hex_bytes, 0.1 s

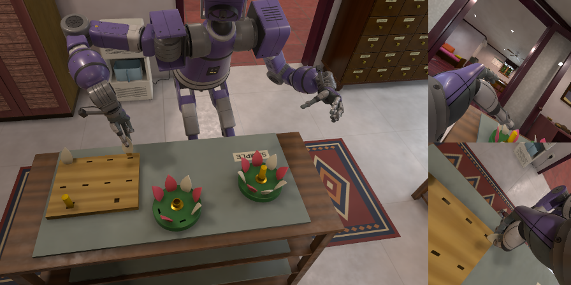R -293 808 724, 34 81 -47, -14 54 83, 0, tips 15 38 124, 24 53 125, 5 51 126, -10 40 64. L 383 666 772, -74 12 -66, -58 38 72, 96, tips 15 12 123, 21 -106 124, 4 -106 125, -13 -107 122. Base. Camera 1612, 2 74 67, 100 -3 0

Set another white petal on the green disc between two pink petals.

7CD7687617BE789749FFF8008008008008008008008008008008007EF800800800800800800000800800800800800800800800800800800800800800800
